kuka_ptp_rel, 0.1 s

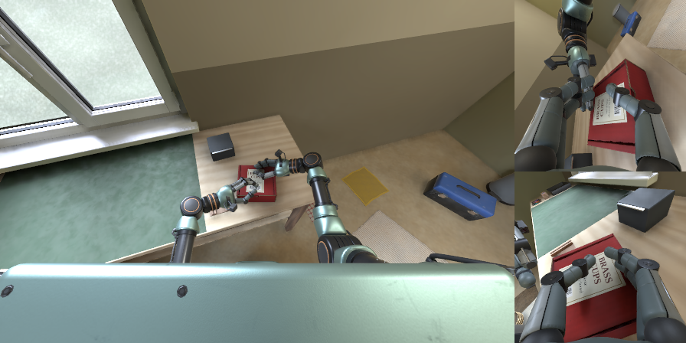R joints 15 -3 75 63 -80 17, 535 3 105, 14 90 -41, 94 -25 -22, 20, tips 0 -15 146, 12 14 147, -12 30 151. L joints -17 -5 106 71 -64 -58, 434 20 131, 45 -86 -24, -49 -2 -87, 16, tips 0 17 146, 12 -16 147, -12 -15 146. Torso joints 749. Base. Head 0 57. Camera 129 7 737, 53 0 -85, 0 -100 0

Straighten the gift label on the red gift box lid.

R: GRIP(20.0)
R: SET_middle({middle_x 0.0, middle_y -8.0, middle_z -1.4})
